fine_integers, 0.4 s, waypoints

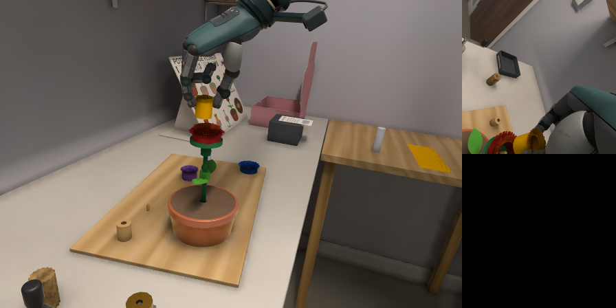R 360 349 1030, 20 -6 -98, 44 90 3, 11, tips 15 29 125, 15 67 125, 7 44 71. Camera 9 661 1130, 63 -68 -37, -71 -70 7
35950,34894,103045,6689,28520,-228,1148,1502,2903,12467,1519,6737,12523,655,4366,7075

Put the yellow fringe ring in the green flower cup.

35707,34352,102315,6744,28516,-254,0,1528,3288,12396,1548,6361,12453,647,4364,7118
